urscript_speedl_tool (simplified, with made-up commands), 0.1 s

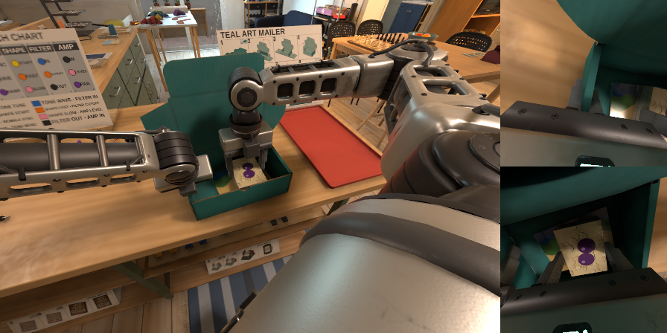R -9 351 333, 0 100 0, 94 0 35, 74. L -155 375 303, -18 88 45, 94 1 35, 9. Base. Head -42 46. Camera 399, 0 72 70, 100 0 0

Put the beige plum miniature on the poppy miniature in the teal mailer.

right: speedl(in_tool([-0.005, -0.001, 0.000, 0.00, 0.00, 0.00]), a=5)
right: rq_move(58)
left: speedl(in_tool([0.000, 0.000, 0.000, 0.00, 0.00, 0.00]), a=5)
left: rq_move(255)
set_base([0.000, 0.000, 0.00])
set_head([0.00, 0.00])
